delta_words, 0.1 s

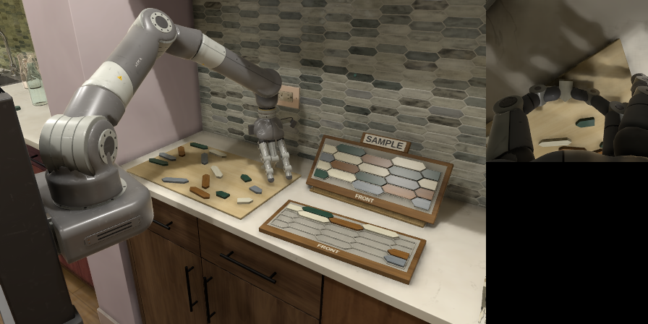R 67 600 1232, 2 100 -5, 25 -5 -97, 16, tips 0 -23 158, 30 116 164, 0 16 160, -30 118 163. Base. Camera 620, -1 43 90, 100 3 0

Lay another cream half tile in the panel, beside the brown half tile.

R right 2 up 11 near 11 cw 1 close 15t500502499i500495503m500497498r500500500 B500500500
